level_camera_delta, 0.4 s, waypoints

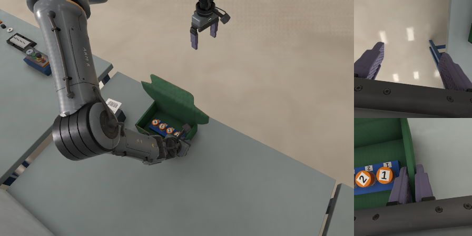R -29 872 363, 32 82 47, 83 0 -56, 14. L 65 649 724, 0 100 -4, -77 -2 -64, 94. Base. Camera 932, -6 87 48, 100 7 0

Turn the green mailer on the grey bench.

R456500471500554500495 L500500500 B500500500
